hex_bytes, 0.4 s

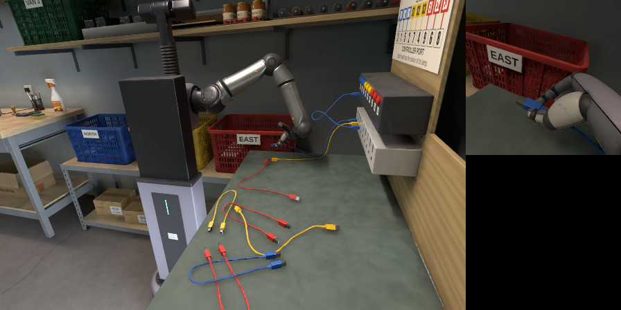R 180 461 1190, -60 76 26, 29 -10 95, 3, tips 15 29 104, 13 51 105, 6 38 53, -8 36 47. Base. Camera 521, -3 39 92, 100 7 0

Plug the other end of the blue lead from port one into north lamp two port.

8567556B36369E9BDFFFF800800800800800800800800800800800800800800800
